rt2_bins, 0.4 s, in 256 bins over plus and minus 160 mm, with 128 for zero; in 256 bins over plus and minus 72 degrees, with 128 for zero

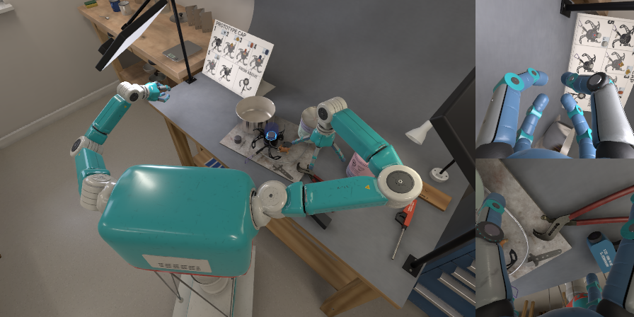R 321 -440 986, 0 0 -100, -92 38 0, 126, tips 0 -73 123, 94 0 110, 0 73 123, -95 0 110. L 659 251 991, 75 -38 -54, 66 45 60, 26, tips 0 19 123, 20 0 123, 0 -20 123, -20 0 123. Base. Camera -300 -228 1737, 60 9 -79, 10 -99 -5

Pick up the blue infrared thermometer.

0 128 128 128 128 128 128 0 128 128 128 128 128 128 128 128 128 128 128 128 129 128 128 128 128 128 202 128 128 128 128 128 128 128 128 128 128 128 128 110 130 125
